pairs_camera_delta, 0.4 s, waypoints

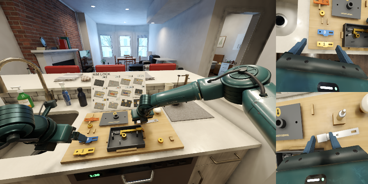R 10 172 593, -12 59 79, 97 -11 23, 46. L -261 181 382, 2 56 83, 100 0 -2, 98. Base. Camera 1358, 0 -91 -41

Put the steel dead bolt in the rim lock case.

R: position x=-1 y=+3 z=+2 rotation rx=+0.1 ry=+0.0 rz=+0.0 | L: position x=+0 y=+0 z=+0
